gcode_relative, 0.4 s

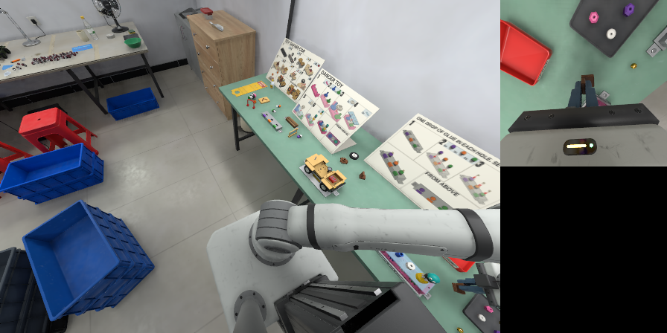R -332 -522 73, -1 -1 -100, -70 71 0, 7. Base. Camera -13 119 757, 51 -24 -83, -42 -91 0

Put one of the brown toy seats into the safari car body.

G91 G1 X74.8 Y17.7 Z63.1 A-0.1 B0.1 C7.3 S0.5
